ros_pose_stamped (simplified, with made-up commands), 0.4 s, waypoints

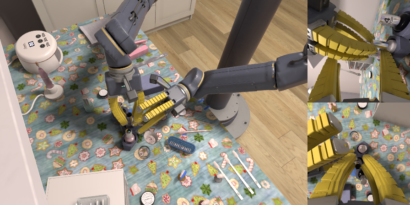R 754 -78 76, 24 31 -92, 79 -61 0, 16. L 758 -43 98, 97 -23 1, -5 -25 -97, 105. Camera 976 173 646, -45 -33 -83, -61 79 2
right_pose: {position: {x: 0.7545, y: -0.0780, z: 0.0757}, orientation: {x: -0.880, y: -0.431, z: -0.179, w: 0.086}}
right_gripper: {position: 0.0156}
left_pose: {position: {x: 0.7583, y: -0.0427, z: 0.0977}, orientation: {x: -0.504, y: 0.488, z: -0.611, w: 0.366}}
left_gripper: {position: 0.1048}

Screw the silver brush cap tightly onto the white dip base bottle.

right_pose: {position: {x: 0.7568, y: -0.0793, z: 0.0745}, orientation: {x: -0.918, y: -0.343, z: -0.187, w: 0.070}}
right_gripper: {position: 0.0306}
left_pose: {position: {x: 0.7564, y: -0.0427, z: 0.0887}, orientation: {x: -0.503, y: 0.495, z: -0.604, w: 0.370}}
left_gripper: {position: 0.1087}
